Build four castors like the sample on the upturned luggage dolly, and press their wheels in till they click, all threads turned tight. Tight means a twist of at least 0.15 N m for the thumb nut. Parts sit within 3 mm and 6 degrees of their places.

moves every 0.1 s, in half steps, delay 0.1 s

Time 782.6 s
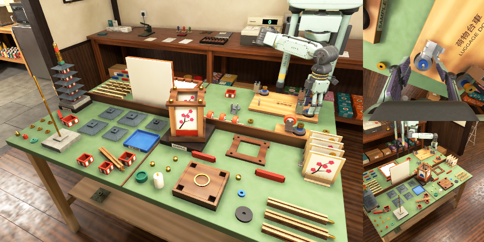C534 R646644480500600500501500600062e613584564

R515422492500486500500e517464490
R535448478500468500500e518482470
R549480464500448500500e519502450
R553504451500432500500e521518436
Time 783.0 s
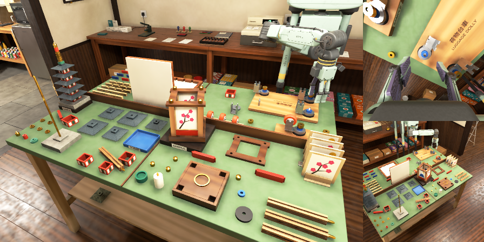C534 R649628478500600500490500600062e617578562

R544512441500424500500e523526432
R531514437500422500500e525528433
R513514433500418500500e527530437
R493514430498420500500e526528445
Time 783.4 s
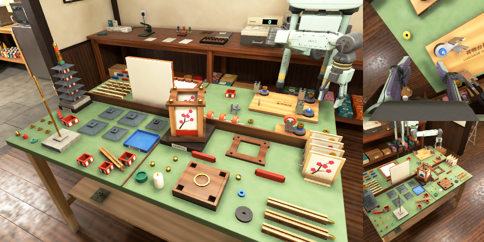C534 R658629467500600500441500581062e621582548

R479520433498426500500e525528451
R468526437500434500500e524528457
R470534452500452500500e516526470
R480540471498472502500
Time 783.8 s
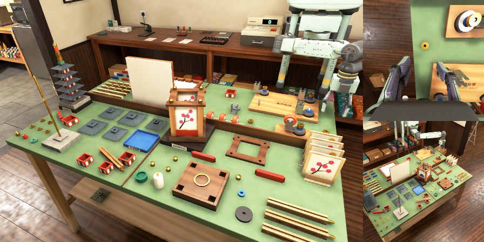C534 R655633453501600501408500540062e627588537

R491532489498488502500
R498516498
R500504500
hold
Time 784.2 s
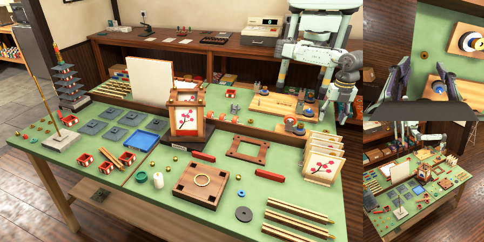C534 R653639449500600501404500527062e628592534

hold
hold
R497520496498500500474
R493540491
R495558493
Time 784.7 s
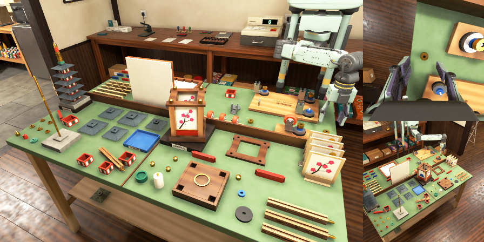C534 R652642448500600500404500527059e627593535

R498558498
R500546500e496516499
R500532500
R500514500
